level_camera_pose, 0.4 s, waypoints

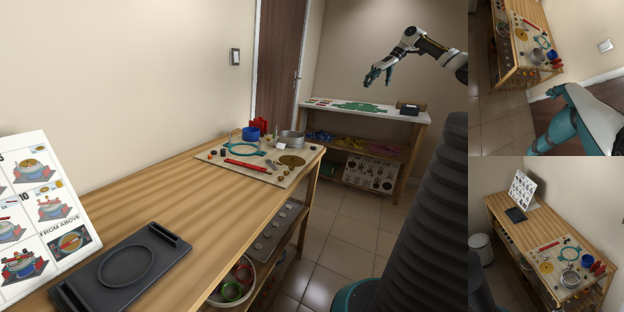R 744 128 1206, 1 98 19, -99 4 -17, 96, tips 15 -12 123, 23 106 124, 6 106 125, -10 40 66, -21 39 60. Base. Camera 425, 1 41 91, 100 -2 0
R686532551501598519401504483096t500500500i500500500m500500500r500500500l500500500 B500500500

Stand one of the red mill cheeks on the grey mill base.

R685532552495598521404500474096i499500500m499500500l501499500
